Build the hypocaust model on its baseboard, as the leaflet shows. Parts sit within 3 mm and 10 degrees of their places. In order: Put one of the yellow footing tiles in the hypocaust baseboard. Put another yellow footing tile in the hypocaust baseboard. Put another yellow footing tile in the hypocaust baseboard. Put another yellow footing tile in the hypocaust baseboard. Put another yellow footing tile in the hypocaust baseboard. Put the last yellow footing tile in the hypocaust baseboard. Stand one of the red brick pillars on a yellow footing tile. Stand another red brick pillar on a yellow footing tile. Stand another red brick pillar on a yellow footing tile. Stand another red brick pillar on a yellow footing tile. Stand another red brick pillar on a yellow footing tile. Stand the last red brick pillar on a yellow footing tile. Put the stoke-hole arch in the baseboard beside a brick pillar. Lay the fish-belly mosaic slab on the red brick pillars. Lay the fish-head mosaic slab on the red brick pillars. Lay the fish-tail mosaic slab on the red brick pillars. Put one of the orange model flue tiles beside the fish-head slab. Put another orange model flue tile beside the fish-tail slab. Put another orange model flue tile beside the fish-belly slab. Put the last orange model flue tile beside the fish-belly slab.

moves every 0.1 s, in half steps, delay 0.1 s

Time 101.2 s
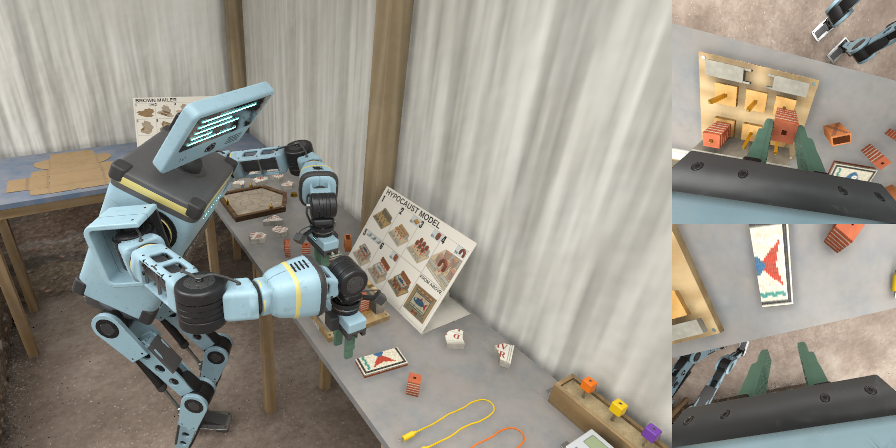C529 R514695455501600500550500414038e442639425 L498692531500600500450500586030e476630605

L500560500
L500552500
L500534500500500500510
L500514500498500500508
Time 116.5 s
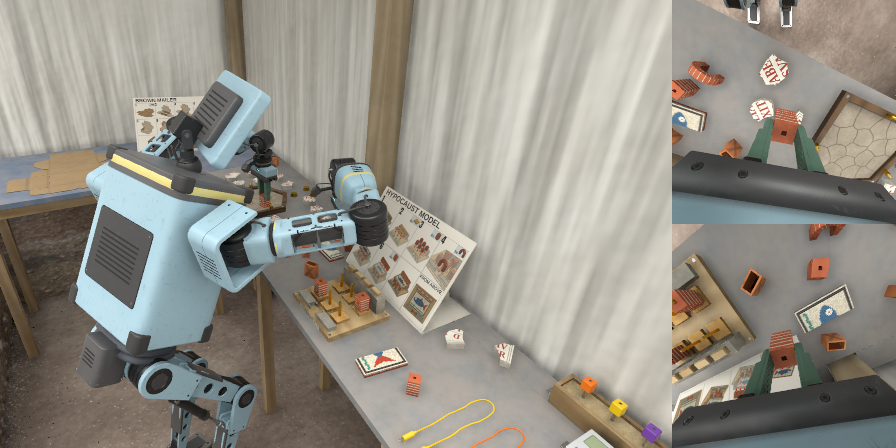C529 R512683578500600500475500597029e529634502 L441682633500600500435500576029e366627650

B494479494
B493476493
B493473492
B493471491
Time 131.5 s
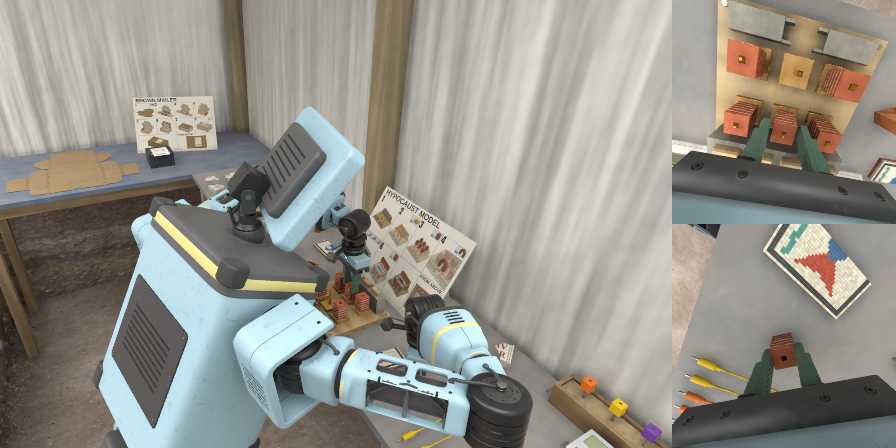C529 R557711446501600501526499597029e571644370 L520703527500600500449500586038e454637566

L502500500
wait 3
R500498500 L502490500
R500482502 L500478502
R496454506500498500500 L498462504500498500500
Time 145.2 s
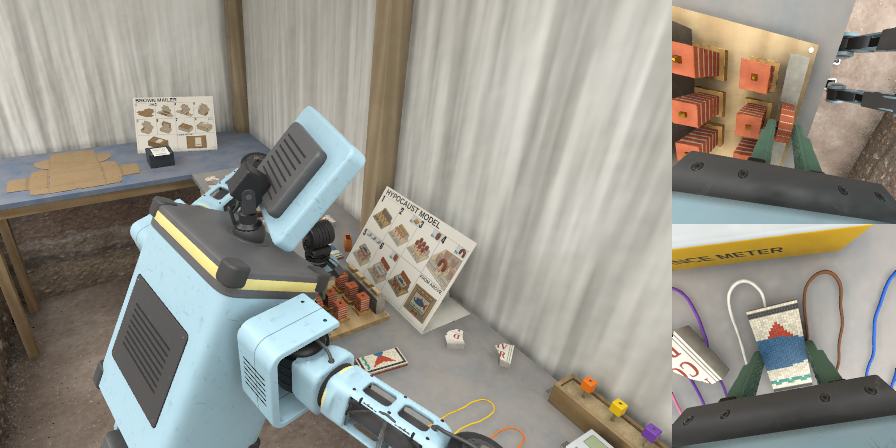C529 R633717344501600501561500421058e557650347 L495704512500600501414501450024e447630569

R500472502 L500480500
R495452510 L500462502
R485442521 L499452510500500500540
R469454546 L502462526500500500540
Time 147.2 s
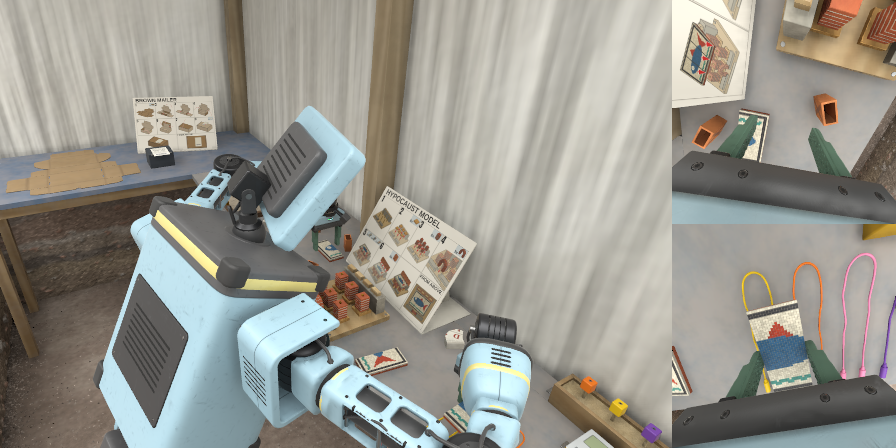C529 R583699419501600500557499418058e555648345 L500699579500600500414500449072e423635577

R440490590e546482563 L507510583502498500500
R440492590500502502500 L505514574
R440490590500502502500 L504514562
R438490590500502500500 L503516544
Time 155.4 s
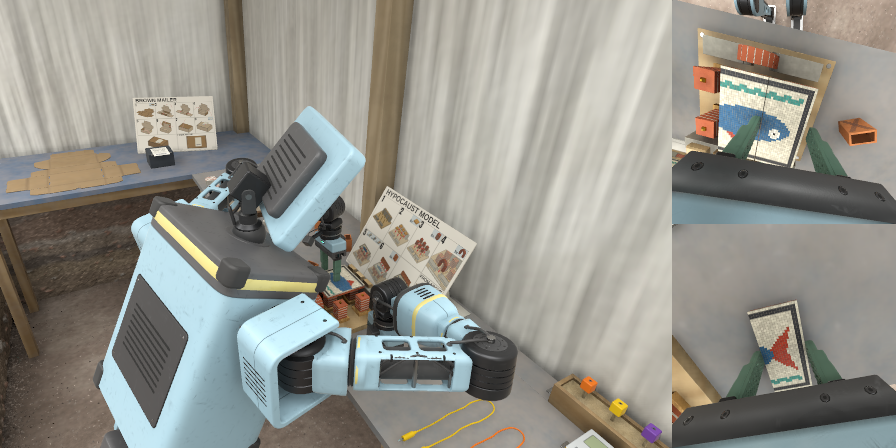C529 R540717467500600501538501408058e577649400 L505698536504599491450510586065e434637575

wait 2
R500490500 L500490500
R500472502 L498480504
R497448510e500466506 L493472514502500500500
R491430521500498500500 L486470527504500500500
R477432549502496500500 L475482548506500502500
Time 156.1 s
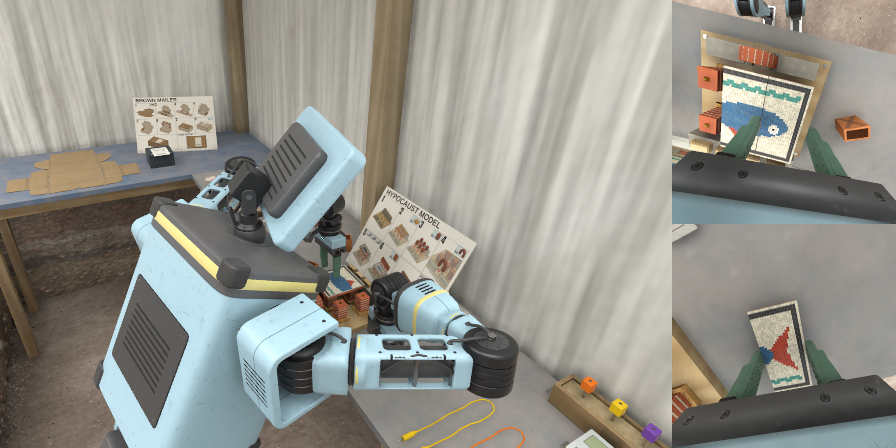C529 R540711468500600501538501408058e577645401 L504695537504600491450510586065e432635575

R465444572504492502500 L467496568506500502500
R460452586506492502500 L463506578506500502500e449498511
R460454588506492502500 L461508580506500504500
R458456587506492502500e476476585 L463510574508500505500
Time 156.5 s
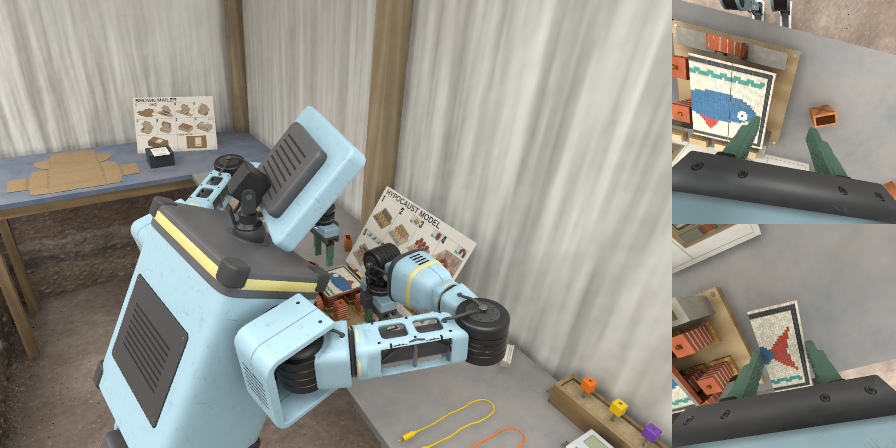C529 R533698482499600503543503410058e575639414 L498693550503600495449505586065e423635577

R458462587508492503500e473476578 L468512562
R460476588508492503500 L477508545504500502500
R463488582506492502500 L486504527
R472502560504494502500 L495504512502500500500
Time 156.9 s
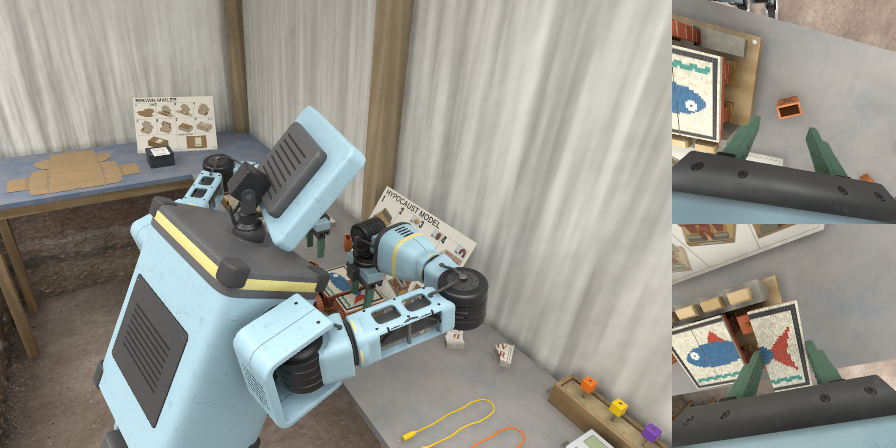C529 R524690501497600508548508413058e569635432 L491695564501600499449501586065e415636578

R484510535 L500502504502500500500
R493510514
hold
hold
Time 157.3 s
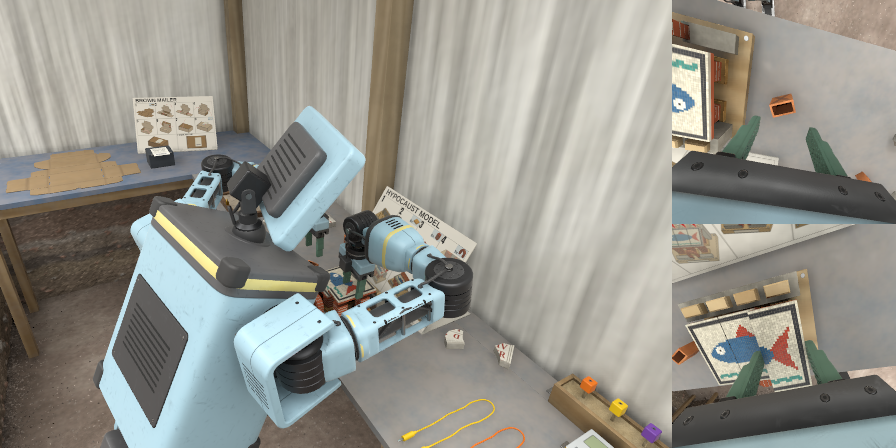C529 R520692510495599509550510414058e565636440 L490695565500600500449500586065e414636578

hold
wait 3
R502508500
R502516500
R500520500500500498500
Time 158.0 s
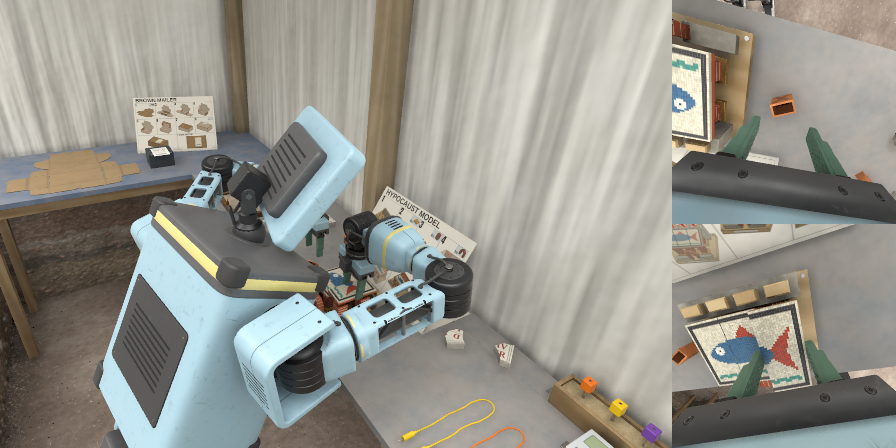C529 R520692510496599509550510414058e566637440 L490695565500600500449500586065e414636578

R500520500
R500518500
R500514500500500500510
R500508500500500500507
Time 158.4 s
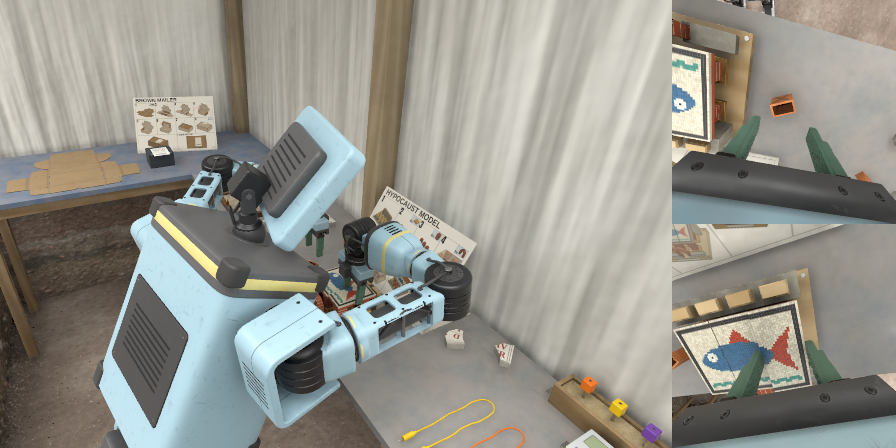C529 R520697510496600509550510414058e566639441 L490695565500600500449500586065e414636578

hold
R500500500
hold
hold
R500490500
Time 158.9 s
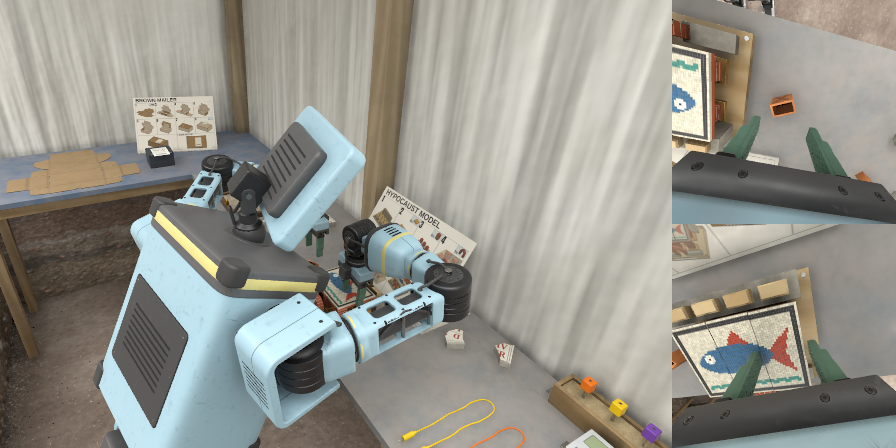C529 R520698510496600509550510414065e566639441 L490695565500600500449500586065e414636578

R500480500498500500500
R502472498492500497500
R502472498488500495500
R500478498488500495500
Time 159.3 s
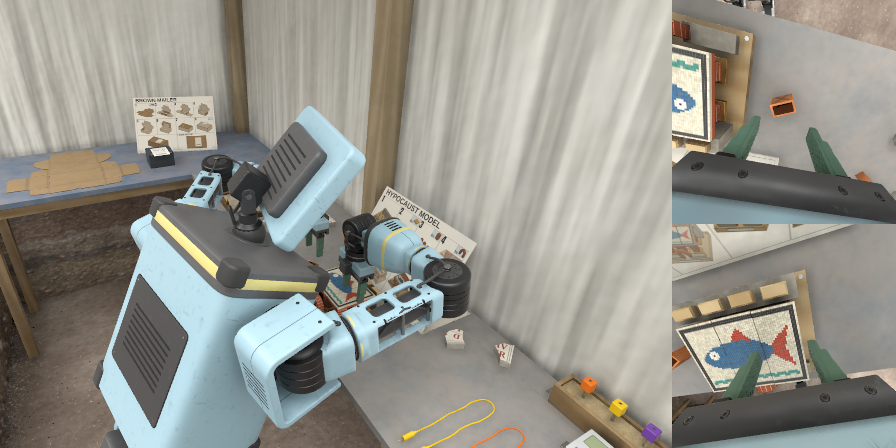C529 R521693509498600505550506414065e565637442 L490695565500600500449500586065e414636578

R500488498490500495500
hold
hold
hold
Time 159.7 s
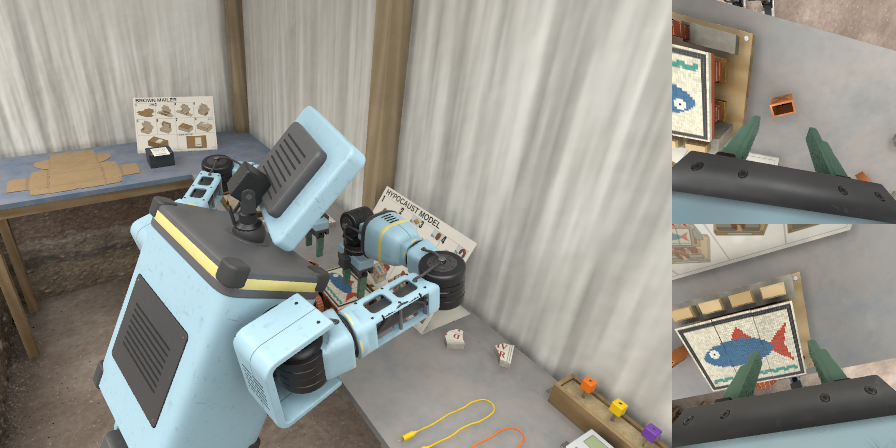C529 R521691509500600500550500414065e563634444 L490695565500600500449500586065e414636578

hold
B500501500
B500503499
B500505499
B500507498
B500508498
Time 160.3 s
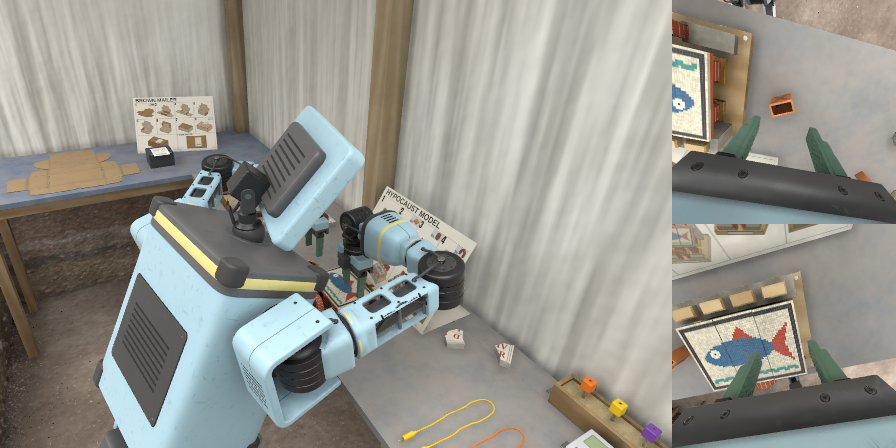C529 R520691510500600500550500414065e562634445 L490695566500600500450500586065e414636579

B500509498
B500511498
B500513497
B500514496
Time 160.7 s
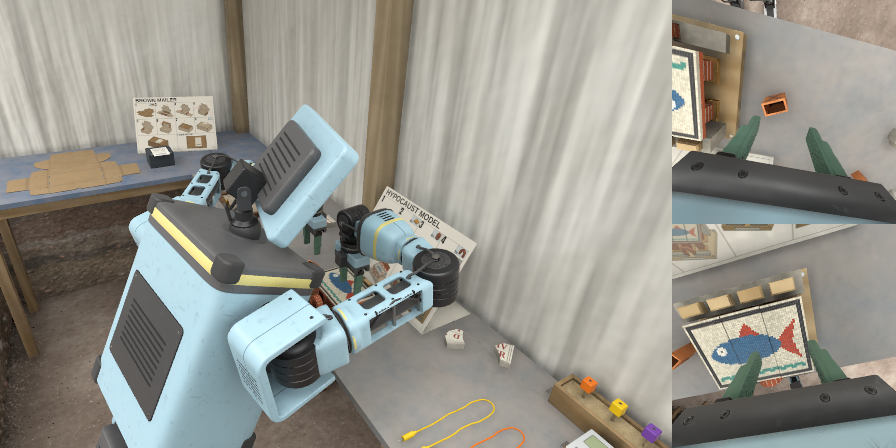C529 R518691512500600500550500413065e560634447 L488695568500600500450500587065e412636582

B500515496
B500517496
B500519496
B500520496
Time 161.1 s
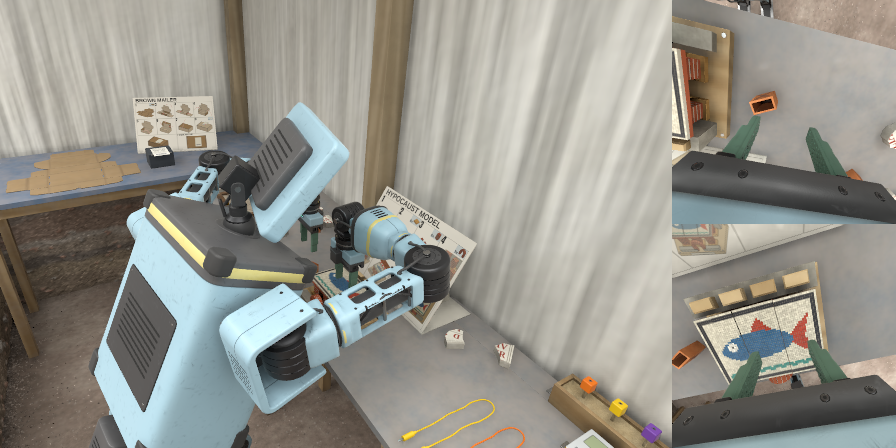C529 R515691516500600500549500413065e555634451 L485695573500600500451500587065e410636588

B500521495
B500523495
B500524494
B500525494
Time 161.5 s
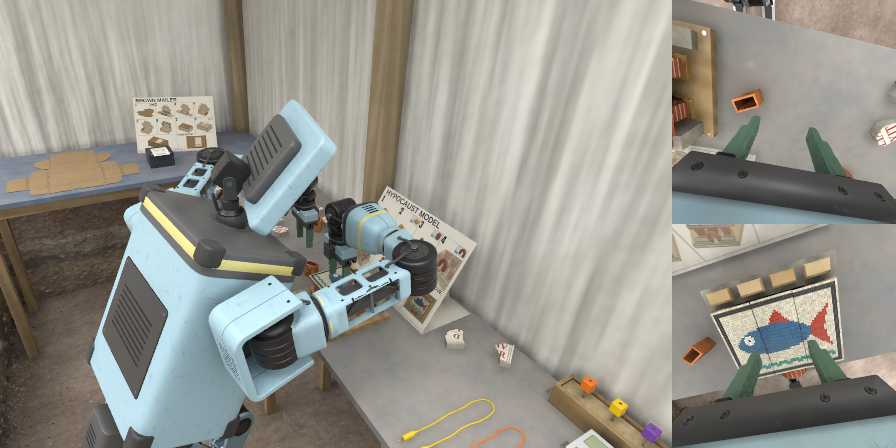C529 R510691522500600500548500412065e549634456 L481695579500600500452500588065e406636595

B501527494
B501528494
B500529493
B500530493
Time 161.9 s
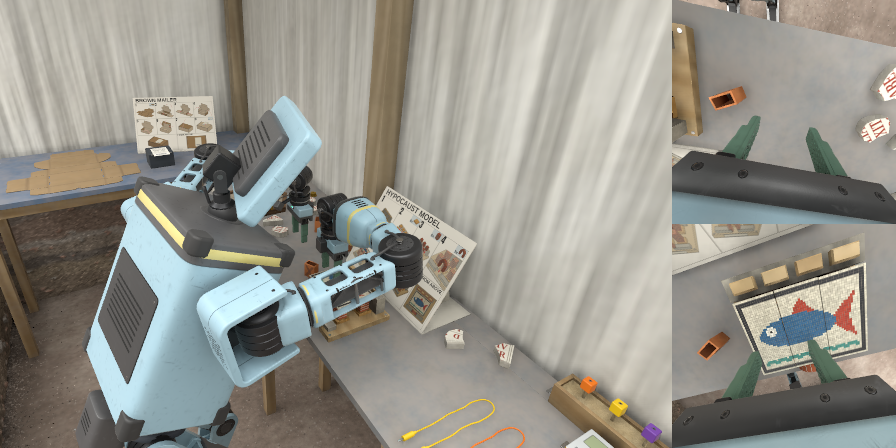C529 R504691530500600500546500411065e542634463 L476695587500600500454500589065e401636604

B500531493
B500532492
B500533492
B500534492
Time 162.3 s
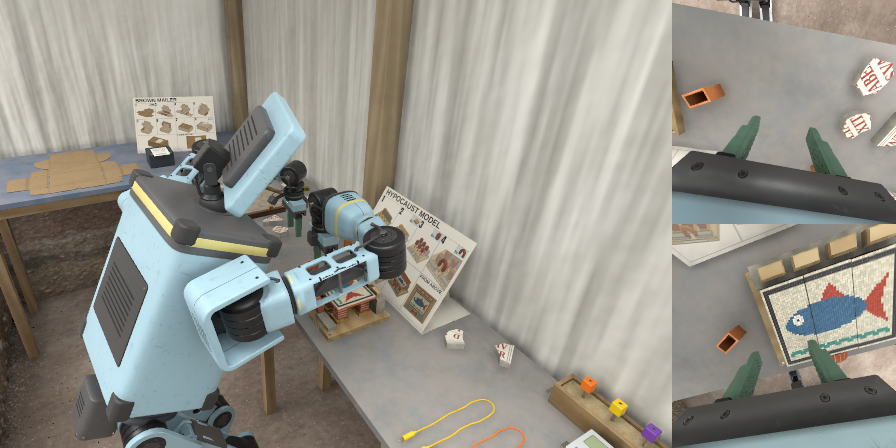C529 R497691538500600500544500410065e534634471 L471695597500600500456500590065e396636615

B500535492
B501536492
B501537492
B500538491
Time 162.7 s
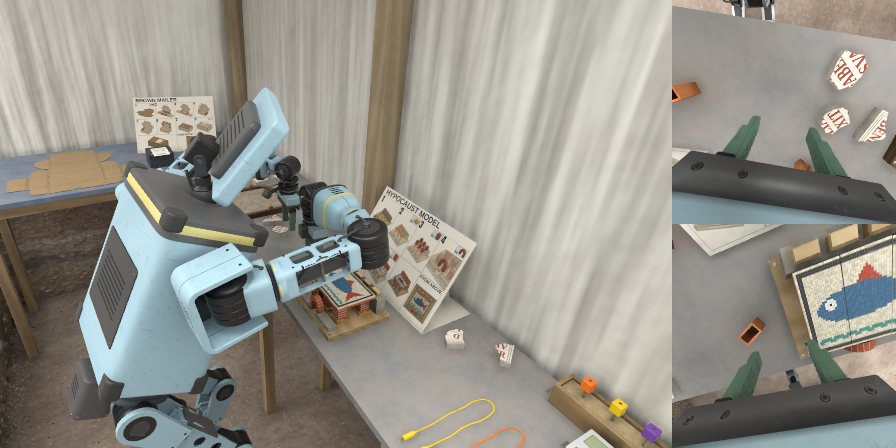C529 R490691549500600500542500409065e525634480 L465695607500600500458500591065e391636628

B500538491
B500538491
B501539491
B501540491
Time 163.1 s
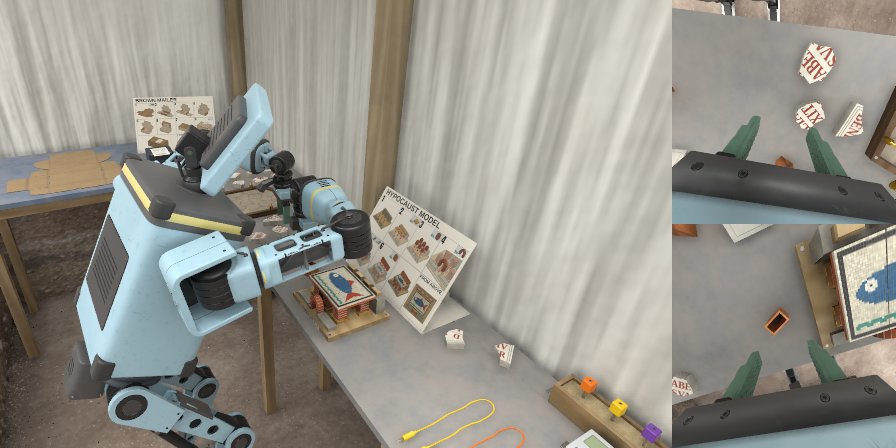C529 R482691560500600500539500408065e516634490 L459695619500600500461500592065e385636642

B500540491
B500540490
B500541490
B500541490
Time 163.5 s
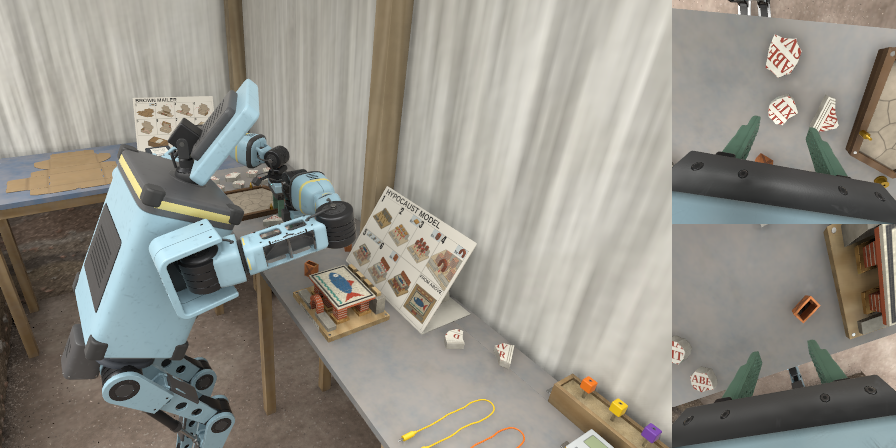C529 R474691572500600500537500407065e506634501 L453695632500600500463500593065e380636657

B501541491
B501541491
B500541490
B500541490
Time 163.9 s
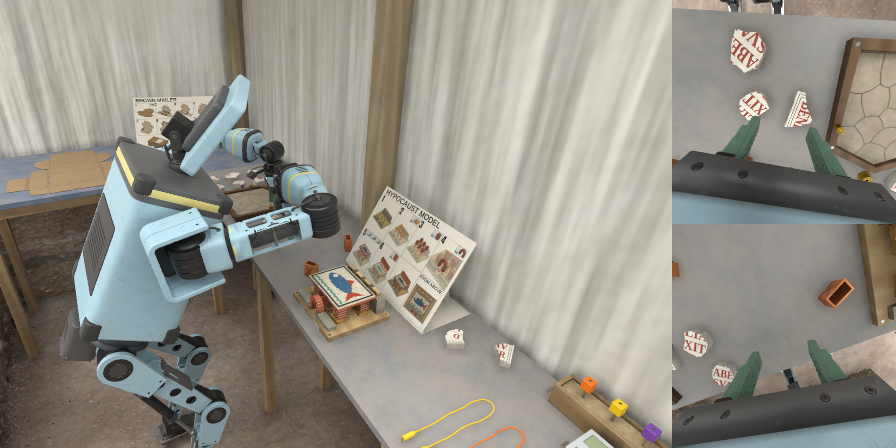C529 R467691585500600500534500406065e496634513 L447695645500600500466500594065e375636672

B500542491
B501542491
B501541490
B500540490
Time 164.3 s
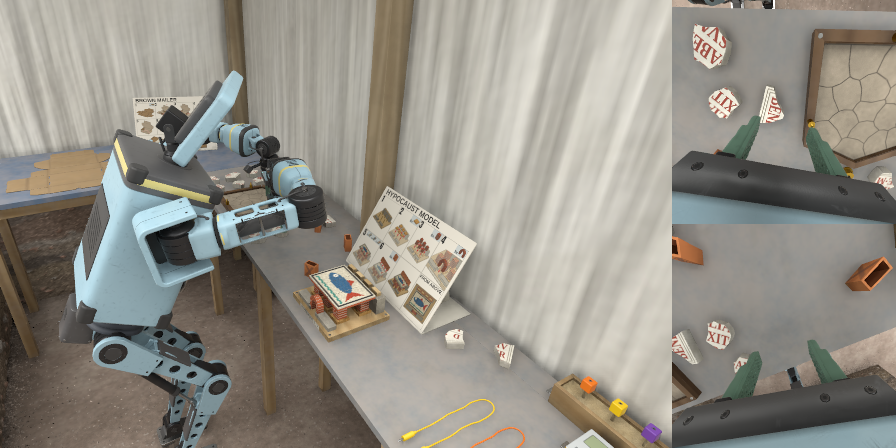C529 R459691598500600500531500405065e487634525 L441695659500600500469500595065e370636687

B500540491
B500540491
B501540491
B501539491
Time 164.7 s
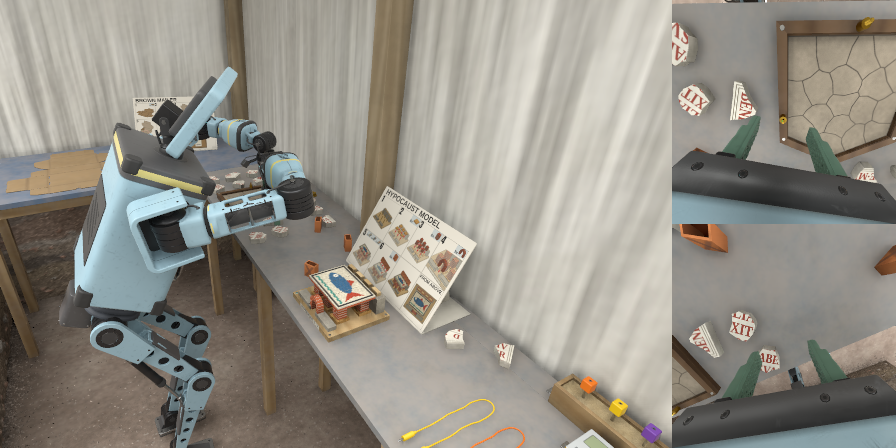C529 R452691610500600500528500404065e478634537 L436695672500600500471500596065e366636703

B500538491
B500537491
B500537491
B500536492
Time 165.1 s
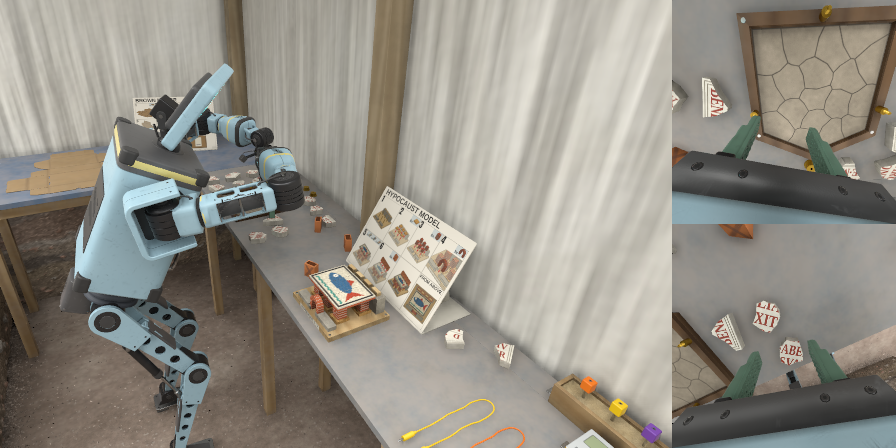C529 R446691623500600500526500403065e470634549 L432695685500600500474500597065e362636717

B500536492
B501535492
B501534492
L500500500 B500533492
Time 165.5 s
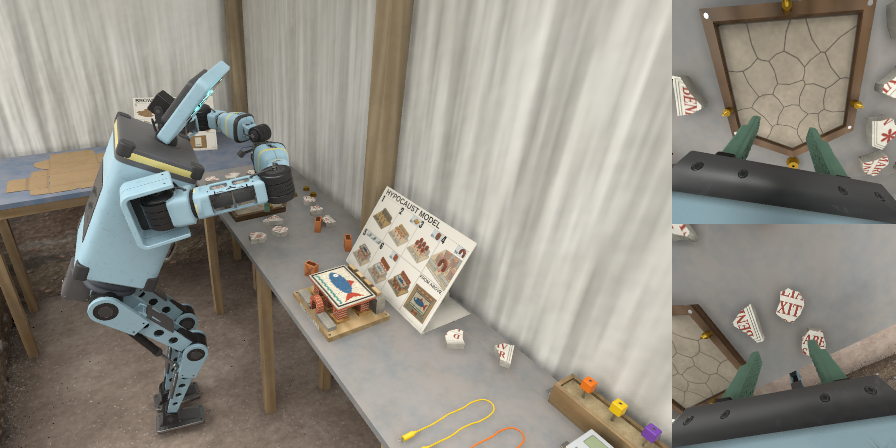C529 R441691634500600500523500403065e462634560 L428695697500600500477500597065e359636731

B500532492
B500530493
B500529493
B500528494
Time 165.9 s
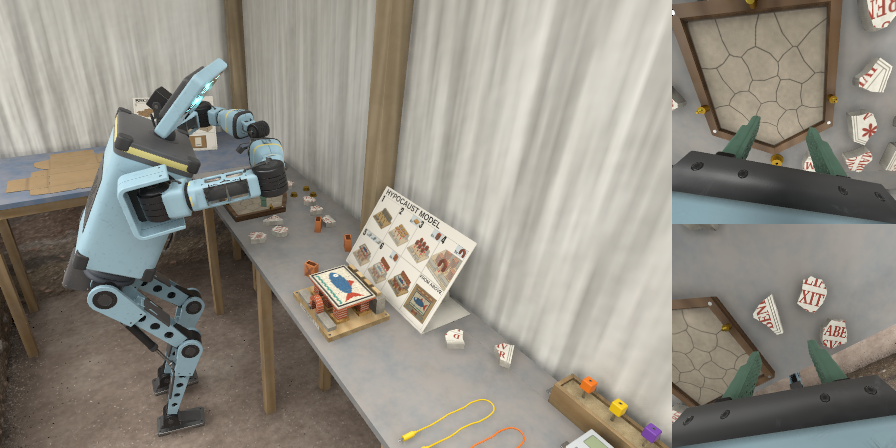C529 R436691645500600500521500402065e456634570 L425695708500600500479500598065e357636744

B500528494
B500527494
B500525494
B501523494
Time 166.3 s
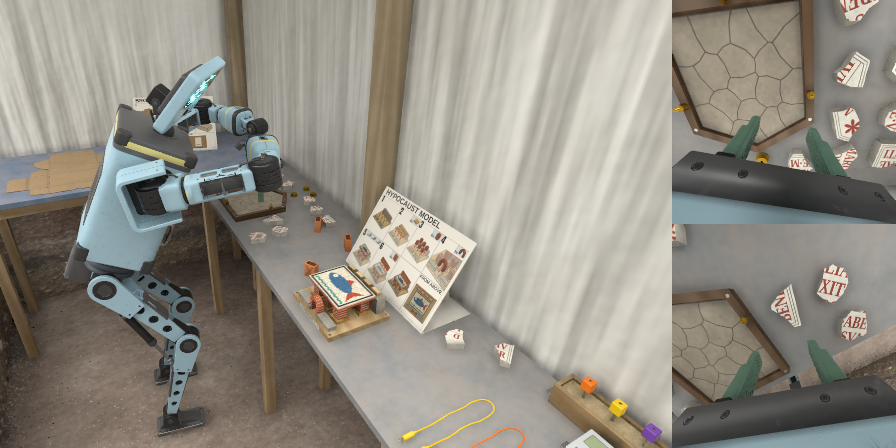C529 R432691654500600500519500402065e451634579 L422695717500600500481500598065e355636754

B501522495
B500521495
B500519496
B500518496
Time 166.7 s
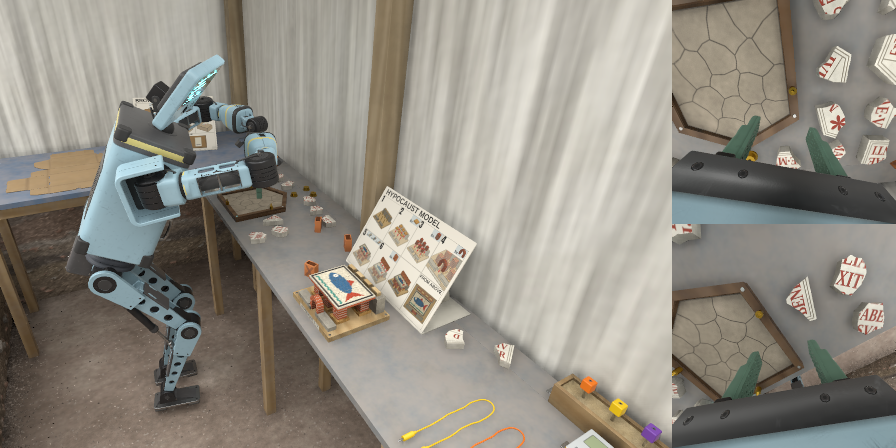C529 R430691662500600500518500402065e447634586 L420695725500600500482500598065e354636763

B500517496
B500515496
B500513497
B500512497
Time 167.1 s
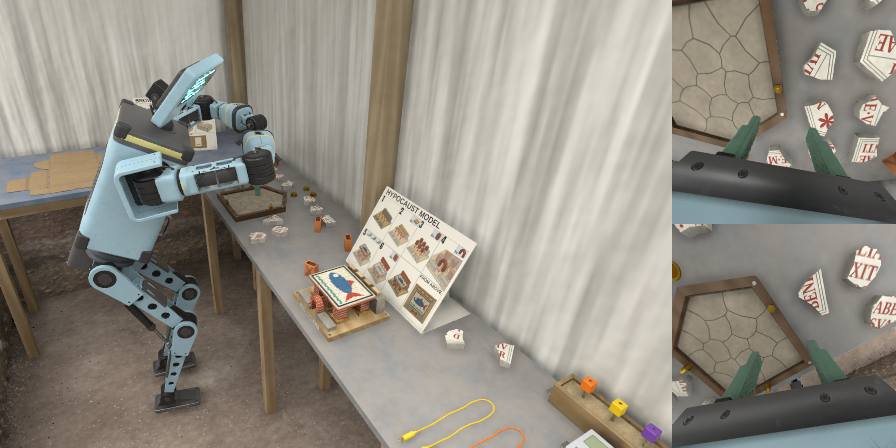C529 R428691667500600500516500401065e444634592 L419695731500600500483500599065e353636770

B500510498
B500509498
B500507498
B500506498
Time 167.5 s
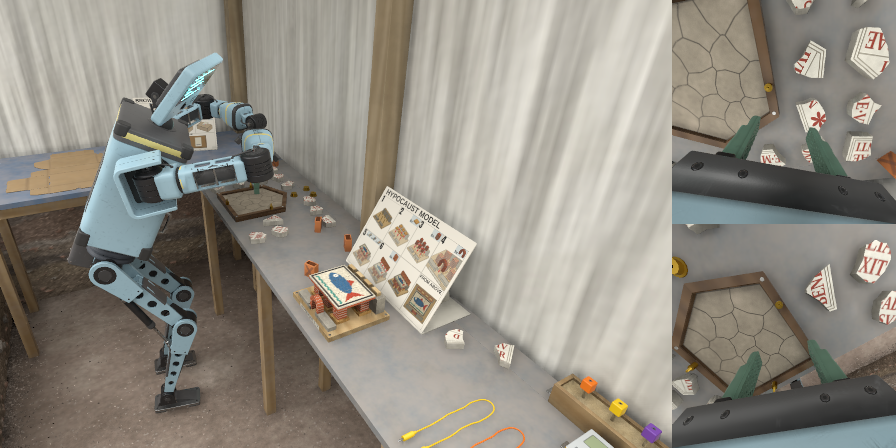C529 R426691671500600500516500401065e442634595 L418695734500600500484500599065e352636774

B500504499
B500502500
hold
hold
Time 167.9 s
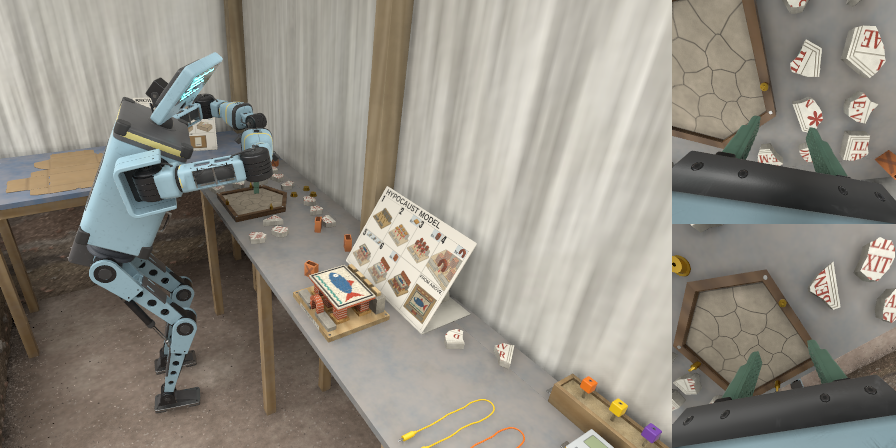C529 R426691672500600500515500401065e441634596 L418695736500600500484500599065e352636775

R508500497500496500473 L501500508500492500473
R519502491500490500500 L501500518500482498500
R535502482500480500500 L504500532498466498500
R550504475500470500500 L505500546496452496500
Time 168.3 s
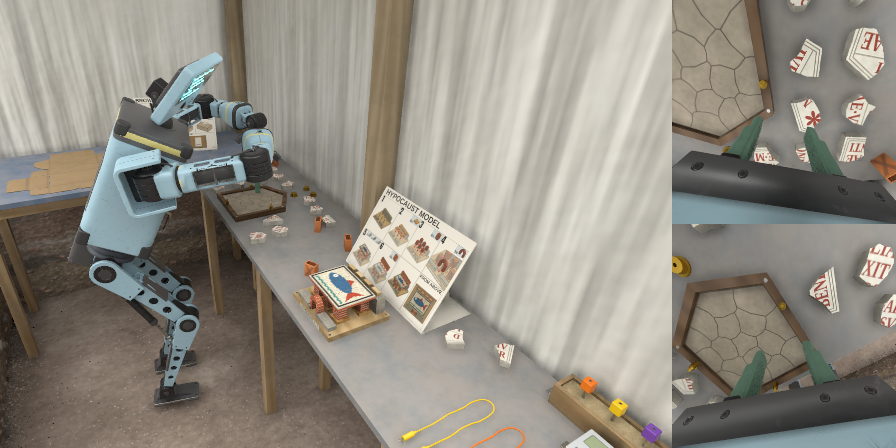C529 R428691671500600500519500402044e442635595 L418695737501600500478500598051e351636776

R564504468500462500500 L506500555496442496500
R572506465500456500500 L506500559496440496500
R575504463500454500500 L506500559496440496500
R575506463500454500500 L506500559496438496500e475498508
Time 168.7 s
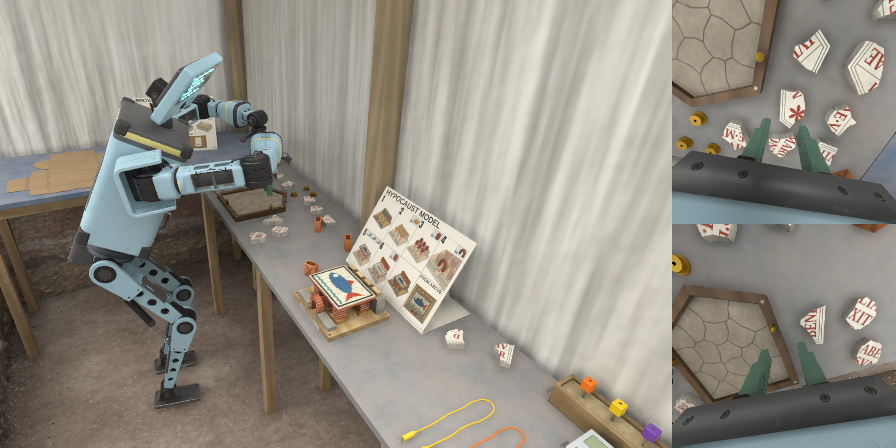C529 R441692665500600500545500410038e443637588 L419695748504600498442504581038e346638778

R575506463500454500500 L506500559494438496500
R577506463500454500500 L506500559494438496500
R577504463500454500500 L506502559494440498500
R577504463500456498500 L506502559492440497500
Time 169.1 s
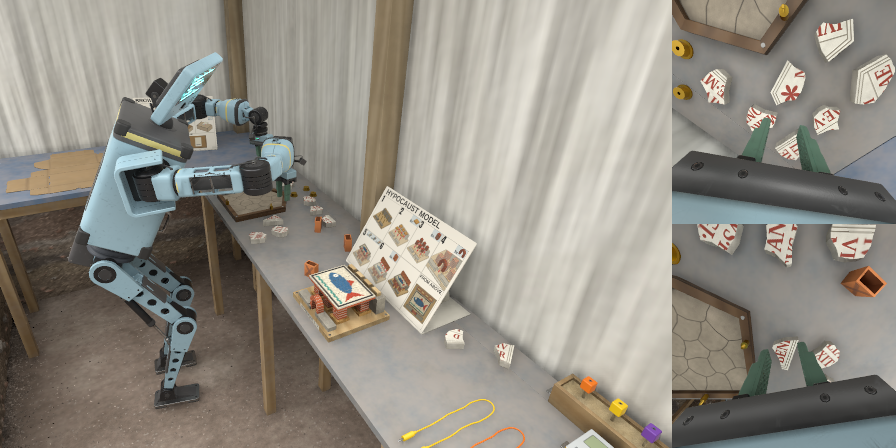C529 R457693657500600500572500431038e443640581 L420695761508600497412509546038e341638780

R575504463500456498500 L506500559492438497500
R575506463500454500500 L506500559492438497500
R575506463500454500500 L506500559492440497500e494498502
R575506463498454500500 L506500559490440497500e492494501
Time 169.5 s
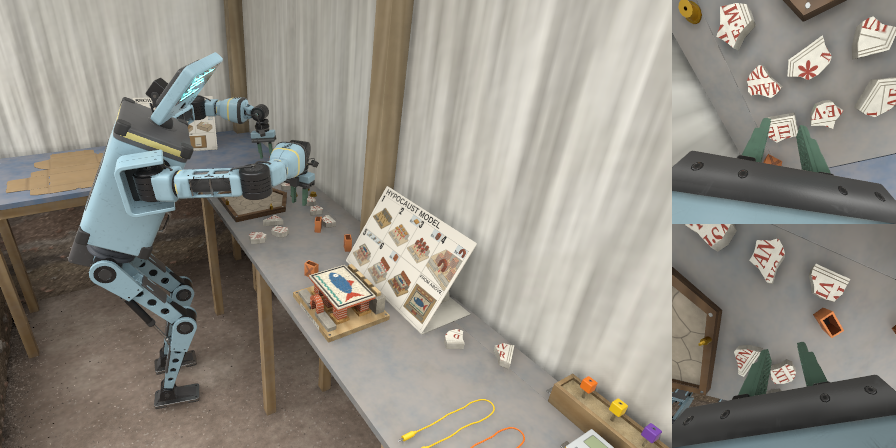C529 R473694649500600500591500458038e444642577 L422695774512599496401512501038e339640780

R566508466498458500500 L506498559490440497500
R554512473500464500500 L506500559490440497500
R537512484500476498500 L506500559488440497500
R521514491500488498500 L506502559488440499500
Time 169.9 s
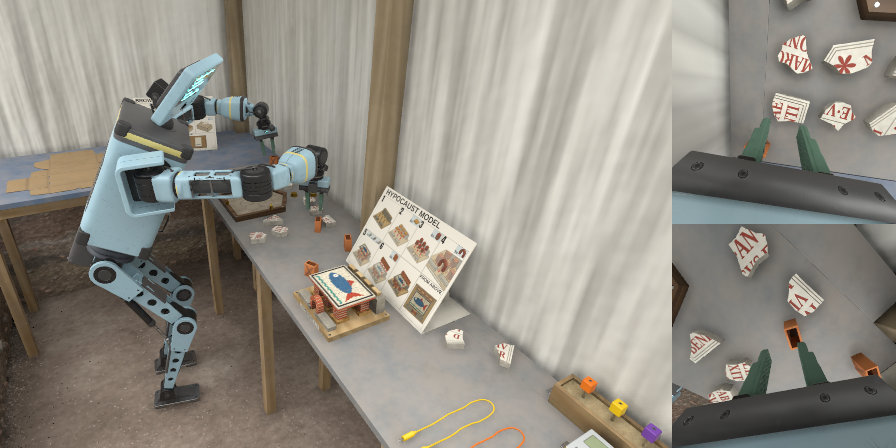C529 R488696642499600500599501488038e444643578 L423695786516599494411512456038e338640781

L506500559488440499500
R502502498 L506500557488440499500
L505502552488442499500
L505506546488448499500
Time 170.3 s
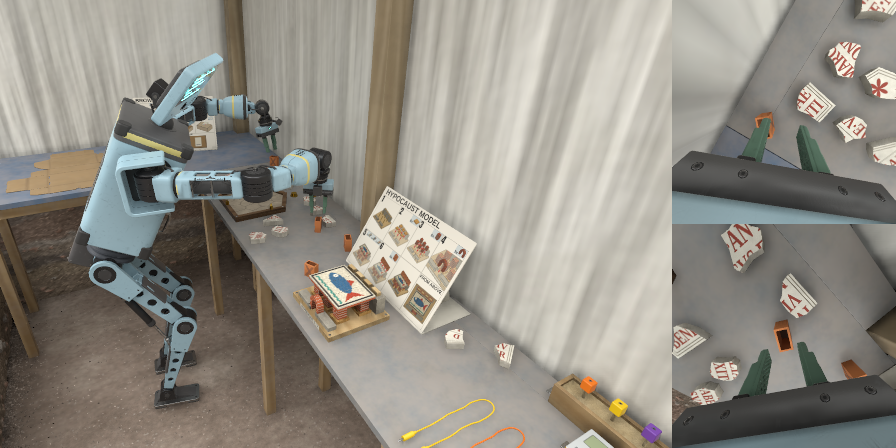C529 R490698640500600500600500493038e444644579 L425695799519598493440506420038e340641780

R500500500 L504512536492464497500
L502514524496480498500
L501510512498492500500
hold
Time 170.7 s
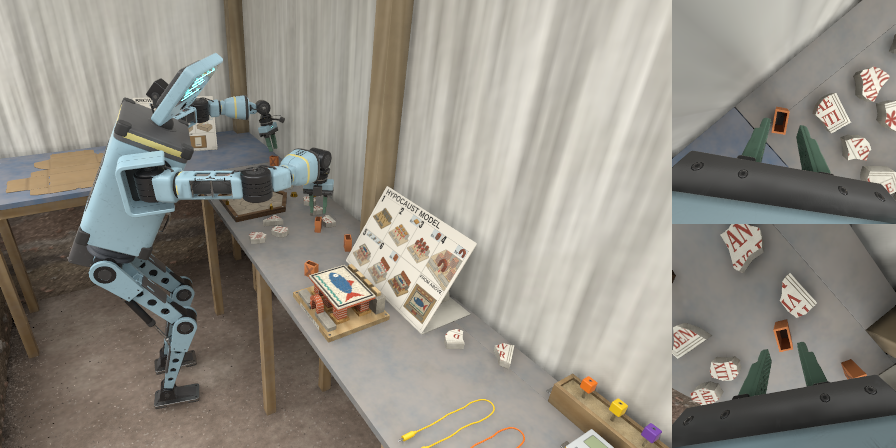C529 R490698640500600500600500493038e444644579 L425698807523597492465500406038e343643779

hold
hold
R500508502 L502514498500498500500
R502520504502500500500 L504532496500496500500
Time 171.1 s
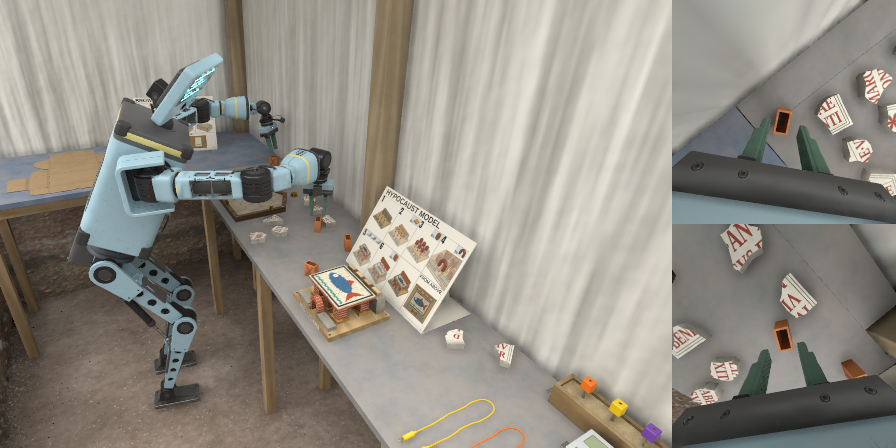C529 R490698640500600500600500493038e444644579 L425698807522597492465500406038e343643779

R502538506 L502550496
R502548504 L500558498500498500478e504516500
R500548502 L500546500
R500536500500500500478 L500526500
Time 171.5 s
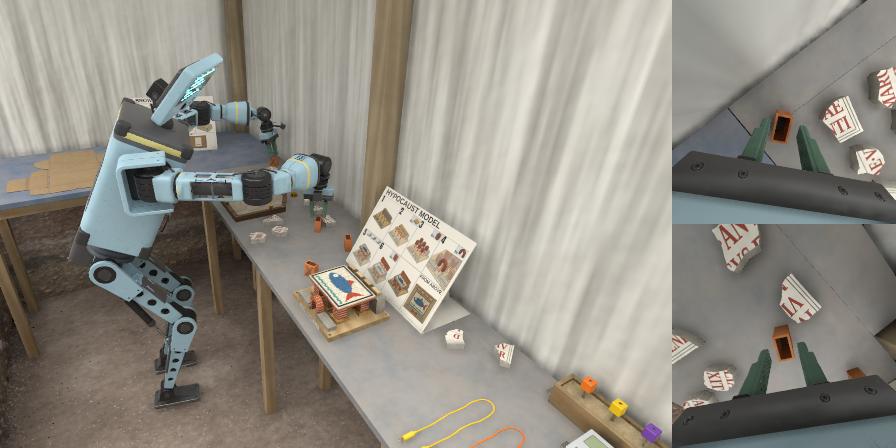C529 R491705641500600501600500493038e444648579 L426707807522597492467500405033e344646779

R498528498 L500516498
R500516500
hold
L498516498500502502504
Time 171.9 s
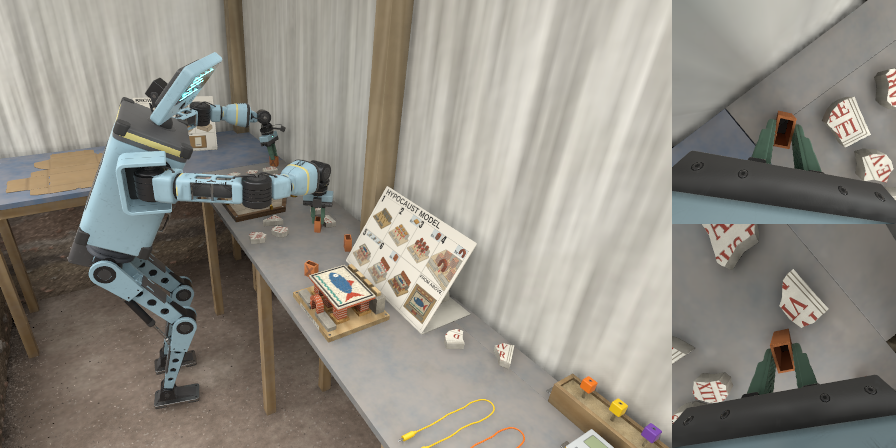C529 R490710641500600501600500493023e444650580 L426709807523597493468501405023e344647779

R502510500
R502510500500500500504
hold
hold
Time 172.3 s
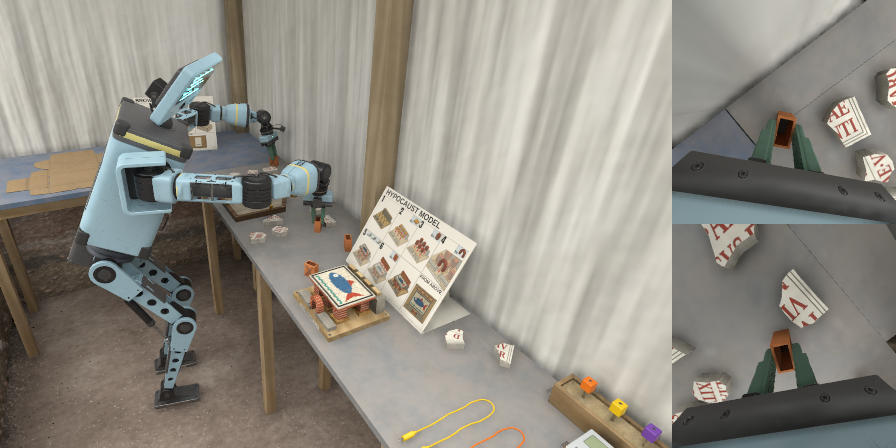C529 R491710641500600501600500493023e444651580 L426709807524597493467501405023e344647779

R500500500 L500500498
R500488502 L500482498
R500462500 L500452494
R500436500 L501428484
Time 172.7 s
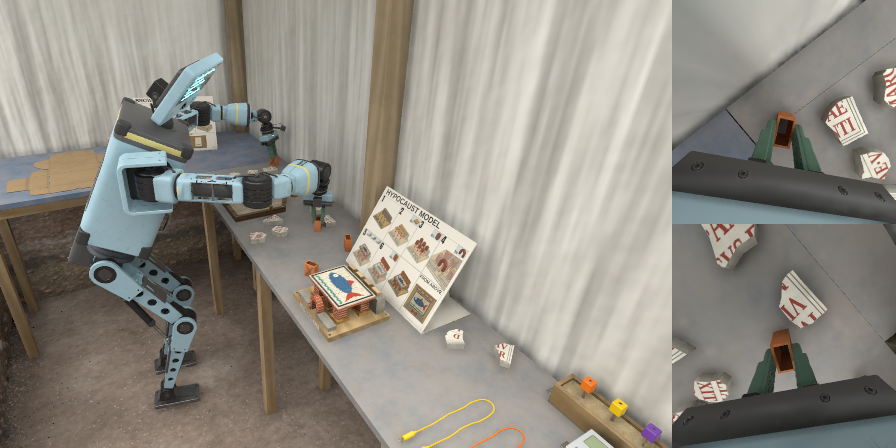C529 R491709641500600501600500493023e444650579 L426707807522597492467500406023e344646779

R500420500 L505436458500504500500
R500418500 L513458429498506500500
R500422500498500502500e495452508 L518474407498508500500
R500432498e495460508 L519480399500508500500
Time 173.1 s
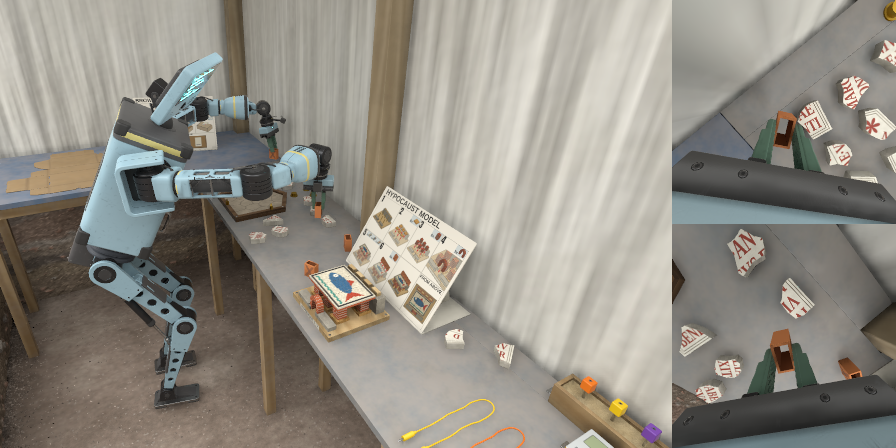C529 R491692641500600501600500493023e444643579 L428695795522597492464500407023e342641780

R500450500 L519480395500510500500
R498472500 L519482393498510500500e512482495
R500488500 L519480393498508500500
L519480393500508502500
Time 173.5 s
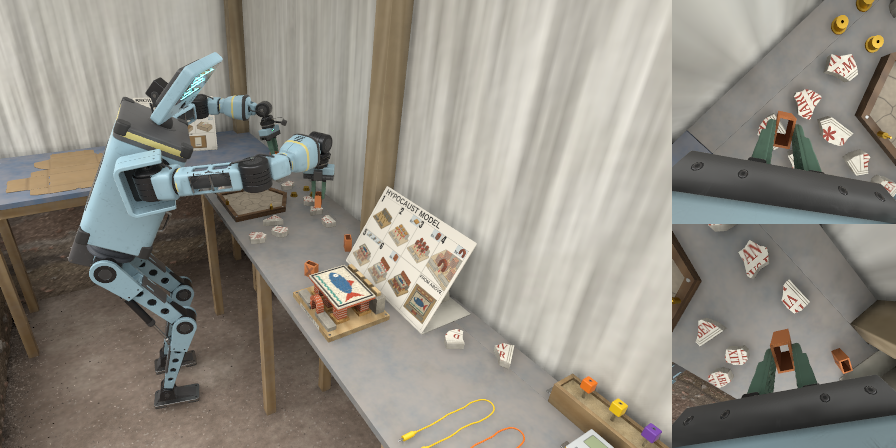C529 R490682641500600500600500493023e443637581 L432691773522597490458500409023e342638779

L519480395500508502500
R500500500 L519480395498510500500
L519480395498510500500e537480480
L519480393500508500500e546476475
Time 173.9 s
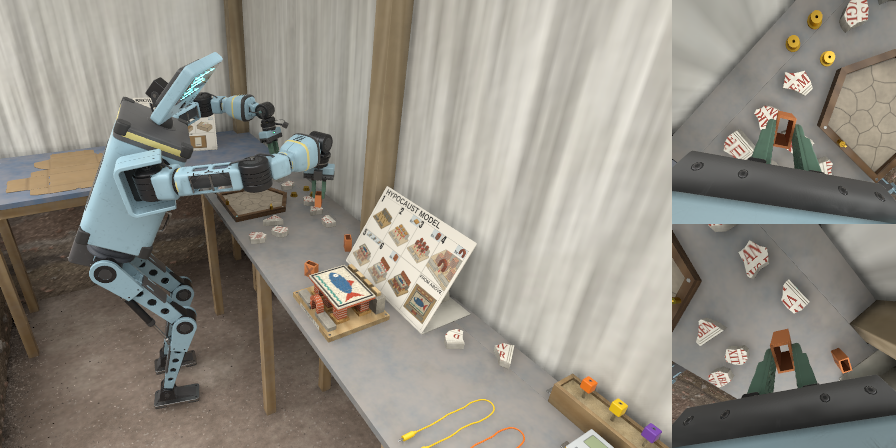C529 R490682641500600500600500493023e443636581 L436686750521597489452500412023e349635776

L519480393500508500500e550480471
L519482395500508500500e548480469
L519480395498508500500
L517480395498510500500
